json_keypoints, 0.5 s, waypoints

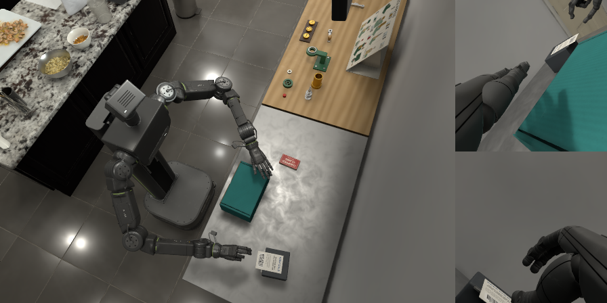R 690 -286 132, 80 22 -55, 53 14 83, 30, tips 12 18 104, 20 61 105, 5 61 105, -8 34 56, -18 33 50. L 596 98 119, 27 -30 -92, -72 57 -40, 25, tips 47 -87 62, 22 -120 81, 3 -129 85, -15 -122 82, -33 -104 71. Base. Camera 801 -444 1549, -24 36 -90, 91 40 -9
{"right": {"points": [593.5, -313.3, 197.9, 676.7, -290.1, 110.9, 703.3, -282.9, 152.7], "thumb": [12.3, 18.0, 104.4], "index": [19.8, 60.7, 104.9], "middle": [5.3, 60.6, 105.4], "ring": [-8.3, 33.6, 55.8], "little": [-18.3, 32.6, 49.6]}, "left": {"points": [564.1, 134.2, 228.7, 580.2, 111.2, 109.9, 612.3, 85.6, 127.6], "thumb": [46.9, -87.2, 62.4], "index": [22.4, -120.4, 81.3], "middle": [3.2, -128.6, 85.2], "ring": [-15.0, -121.6, 82.0], "little": [-33.4, -104.3, 70.5]}, "base": [0.0, 0.0, 0.000]}

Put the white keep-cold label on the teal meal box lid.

{"right": {"points": [598.9, -321.3, 191.1, 686.0, -304.0, 106.5, 712.0, -298.7, 149.5], "thumb": [12.3, 17.7, 104.4], "index": [19.8, 60.8, 105.0], "middle": [5.3, 61.1, 104.6], "ring": [-8.6, 33.7, 55.3], "little": [-18.0, 32.6, 49.6]}, "left": {"points": [563.8, 134.4, 229.0, 579.9, 111.5, 110.2, 612.1, 85.7, 128.0], "thumb": [47.1, -87.4, 62.8], "index": [22.4, -120.3, 81.4], "ring": [-15.3, -121.2, 82.0], "little": [-33.6, -104.3, 70.7]}}
